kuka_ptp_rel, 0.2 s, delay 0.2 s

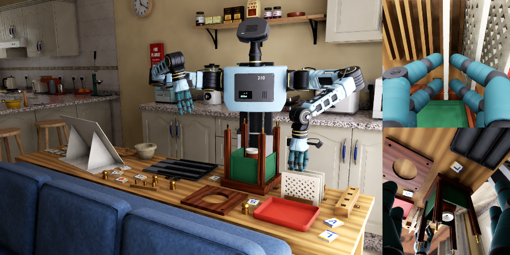R joints 106 73 -87 112 -68 98 34, 409 -274 340, -3 21 -98, -99 -16 0, 112, tips 19 -66 131, 19 66 131, -19 66 131, -19 -66 131. L joints 99 46 -120 102 91 -65 -147, 463 205 109, 0 0 -100, 93 -36 0, 7, tips 18 12 131, 19 -11 131, -19 -11 131, -19 12 131. Torso joints 718. Base. Camera 1811 119 556, -95 -25 -20, -25 97 -2

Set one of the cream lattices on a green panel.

R: PTP_REL {A1 -0.02, A2 -0.07, A3 -0.01, A4 -0.08, A5 -0.01, A6 0.00, A7 -0.02}
L: PTP_REL {A1 -0.03, A2 -0.03, A3 0.02, A4 -0.09, A5 0.03, A6 0.00, A7 -0.06}
L: GRIP(0.0)
L: SET_thumb({thumb_x 0.1, thumb_y -4.4, thumb_z -3.1})
L: SET_index({index_x 0.0, index_y 8.7, index_z -5.4})
L: SET_middle({middle_x 0.0, middle_y 7.7, middle_z -5.5})
L: SET_ring({ring_x 0.0, ring_y -8.1, ring_z -4.5})
